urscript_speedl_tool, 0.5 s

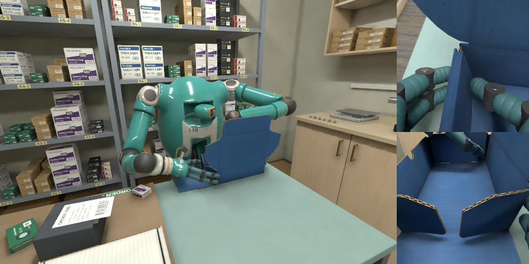R 20 356 643, 87 33 36, 38 -1 -92, 126, tips 0 -81 142, 12 70 148, -12 69 149. L 233 359 687, 34 65 -68, -90 2 -43, 15, tips 0 16 142, 12 -16 144, -12 -17 144. Base. Camera 392, -1 30 95, 100 3 0

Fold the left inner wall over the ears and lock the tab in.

speedl(in_tool([0.000, 0.000, 0.000, 0.00, 0.00, 0.00]), a=5) # right
rq_move(0) # right
set_thumb([0.000, -0.001, -0.002]) # right
set_index([0.000, 0.000, 0.000]) # right
set_middle([0.000, 0.000, 0.000]) # right
speedl(in_tool([-0.001, 0.004, 0.001, 0.07, -0.04, 0.01]), a=5) # left
rq_move(224) # left
set_thumb([0.000, -0.002, 0.000]) # left
set_index([0.000, -0.001, 0.002]) # left
set_middle([0.000, 0.000, 0.002]) # left
set_base([0.000, 0.000, 0.000])
